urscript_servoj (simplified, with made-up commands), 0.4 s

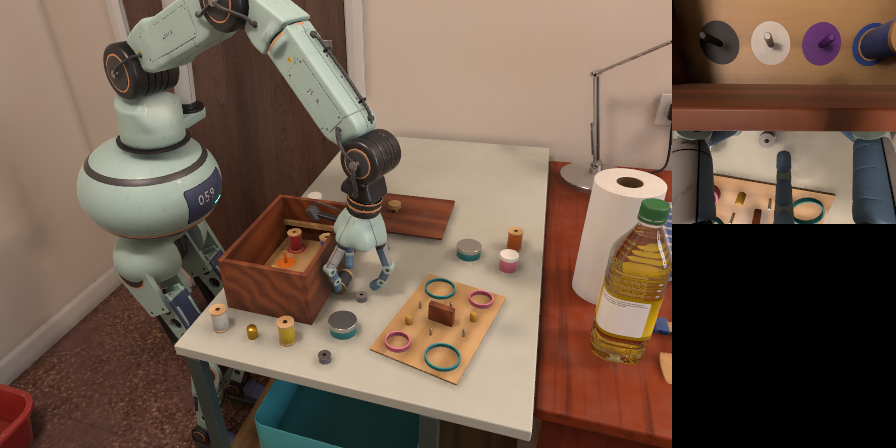R joints 19 54 76 -1 53 -78, 518 -195 833, -17 1 -99, 49 87 -8, 63, tips 0 -39 146, 35 19 146, -35 20 147. Torso joints 303. Base. Camera 794 -931 1426, -33 79 -52, 94 34 -7
servoj([0.3279, 0.9499, 1.3348, -0.0167, 0.9217, -1.3635])
rq_move(141)
set_thumb([0.000, -0.039, 0.146])
set_index([0.035, 0.019, 0.146])
set_middle([-0.035, 0.020, 0.147])
set_torso([0.303])
set_base([0.000, 0.000, 0.0000])

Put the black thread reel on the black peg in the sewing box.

servoj([0.3263, 0.9599, 1.3389, -0.0239, 0.9038, -1.3561])
rq_move(152)
set_thumb([0.000, -0.034, 0.146])
set_index([0.030, 0.018, 0.146])
set_middle([-0.030, 0.017, 0.147])
